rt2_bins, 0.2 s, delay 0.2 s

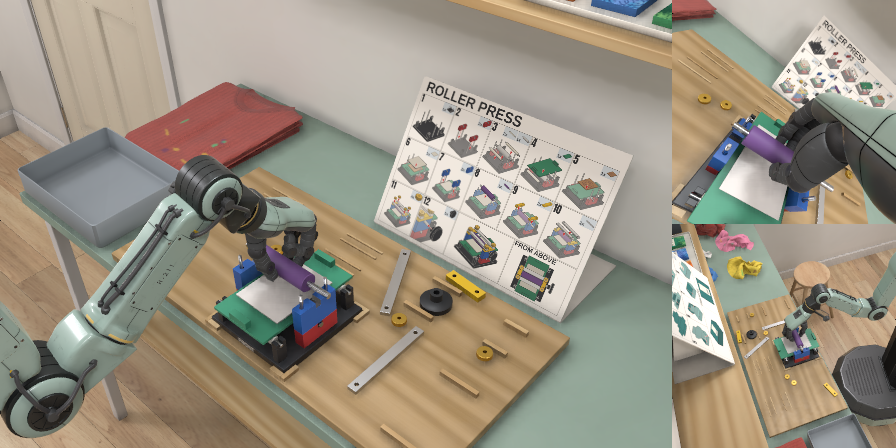R 571 86 142, 0 0 -100, 97 23 0, 25, tips 20 34 148, 30 78 150, 8 79 150, -13 52 68. Base. Camera 174 -765 965, 40 67 -62, 84 -54 -4

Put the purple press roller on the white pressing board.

0 128 128 122 128 128 128 233 128 128 128 128 128 128 128 128 128 128 128 128 128 128 128
